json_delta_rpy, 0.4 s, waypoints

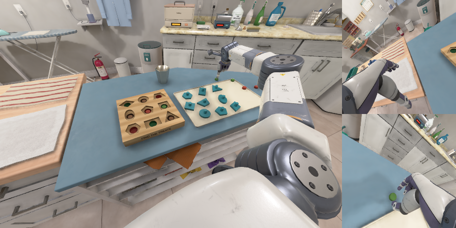R 587 -743 983, 0 0 -100, 60 -80 0, 22, tips 15 21 124, 15 73 126, 7 43 74, -10 40 66, -22 39 59. L 524 218 1253, 0 0 -100, -100 0 0, 96, tips 15 12 123, 21 -106 124, 4 -106 125, -13 -107 122, -28 -104 102. Base. Camera 118 -43 1393, 58 -37 -73, -53 -84 0

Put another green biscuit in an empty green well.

{"right": {"position": {"x": 0.1, "y": 0.8, "z": -24.6}, "rotation": {"roll": -0.1, "pitch": 0.0, "yaw": 0.0}, "grip": 0.13, "thumb": {"thumb_x": 0.1, "thumb_y": 6.1, "thumb_z": 0.0}, "index": {"index_x": 0.0, "index_y": -8.5, "index_z": -0.4}, "middle": {"middle_x": -0.1, "middle_y": 0.3, "middle_z": -0.7}, "ring": {"ring_x": 0.4, "ring_y": 0.1, "ring_z": -0.3}, "little": {"little_x": 0.4, "little_y": 0.1, "little_z": -0.6}}, "left": {"position": {"x": -0.1, "y": 0.0, "z": 0.0}}}
